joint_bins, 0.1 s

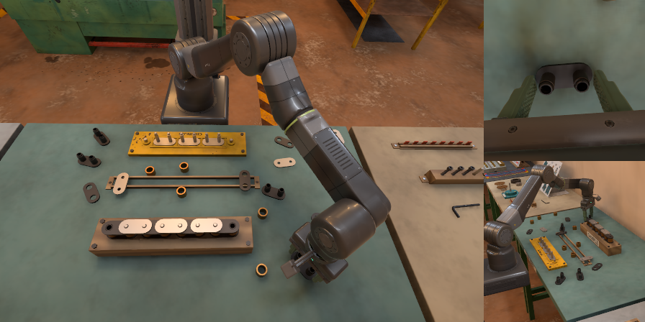R joints -32 66 39 0 75 86, 695 324 26, 0 0 -100, -81 -59 0, 69. Torso joints 441. Base. Camera 837 140 626, -60 5 -80, 2 100 5

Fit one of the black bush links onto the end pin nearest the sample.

128 128 128 128 128 128 67 128 128 128 128
